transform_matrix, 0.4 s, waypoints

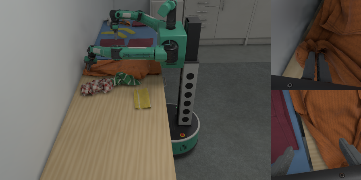R 523 -294 1056, 0 1 -100, 0 100 1, 91. L 781 -95 825, 34 -1 -94, -89 -33 -32, 6. Base. Camera 271 1819 1896, 4 -82 -57, -100 -2 -3
right matrix: -1.000 -0.003 0.001 0.523 -0.003 1.000 0.008 -0.294 -0.001 0.008 -1.000 1.056; gripper: 0.091
left matrix: 0.312 -0.886 0.342 0.781 -0.943 -0.334 -0.005 -0.095 0.119 -0.321 -0.940 0.825; gripper: 0.006
base: 0.000 0.000 0.000

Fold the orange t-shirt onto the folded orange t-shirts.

right matrix: -1.000 -0.003 0.001 0.523 -0.003 1.000 0.008 -0.293 -0.001 0.008 -1.000 1.056
left matrix: 0.324 -0.882 0.342 0.782 -0.938 -0.347 -0.005 -0.095 0.123 -0.319 -0.940 0.821; gripper: 0.007
